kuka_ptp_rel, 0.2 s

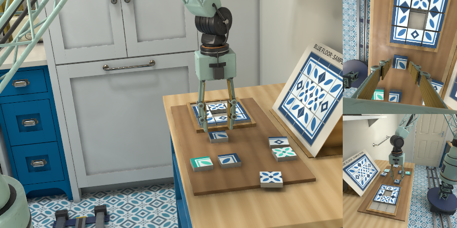R joints -36 44 101 0 36 -53, 670 467 73, 0 0 -100, 100 -2 0, 69. Torso joints 153. Camera 420 -867 667, 7 92 -38, 99 -11 -8

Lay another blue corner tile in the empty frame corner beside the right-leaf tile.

PTP_REL {A1 -0.01, A2 0.54, A3 0.04, A4 -0.02, A5 -0.56, A6 0.02}
